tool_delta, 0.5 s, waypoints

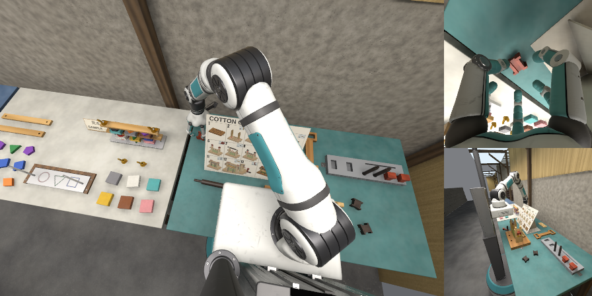R -108 846 510, -2 100 -7, -26 -7 -96, 60, tips 0 -37 147, 50 -17 147, 23 31 147, -22 31 147, -50 -16 147. Base. Camera 1723, 0 90 43, 100 0 0

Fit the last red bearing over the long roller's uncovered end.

R497501552500500502501t500500499i500500500m500499500r500500500l500500500 B500500500
